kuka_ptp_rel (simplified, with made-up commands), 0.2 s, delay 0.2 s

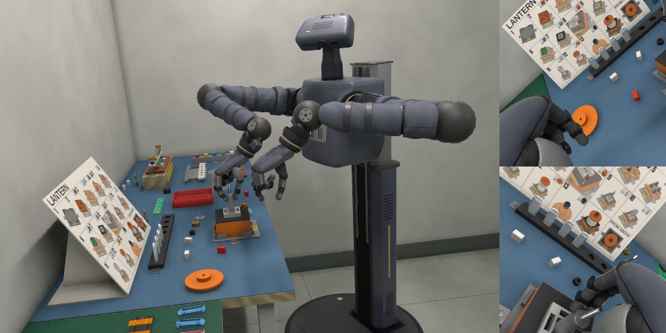R joints 101 6 -104 110 65 -95 126, 459 33 120, 1 0 -100, 93 -36 1, 11, tips 14 34 124, 24 61 125, 6 59 125, -10 43 56, -22 42 51. L joints 120 83 -112 127 84 -59 23, 450 292 191, 1 0 -100, -91 42 -1, 15, tips 15 -26 125, 15 -68 125, 6 -43 74, -10 -40 66, -21 -39 60. Torso joints 636. Base. Camera 904 1241 555, -38 -89 -26, -91 41 -9

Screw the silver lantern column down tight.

R: PTP_REL {A1 -0.01, A2 -0.15, A3 0.00, A4 -0.15, A5 0.03, A6 -0.03, A7 -0.03}
R: GRIP(0.0)
L: PTP_REL {A1 -0.03, A2 0.12, A3 -0.02, A4 -0.07, A5 0.07, A6 0.06, A7 -0.20}
L: GRIP(14.3)
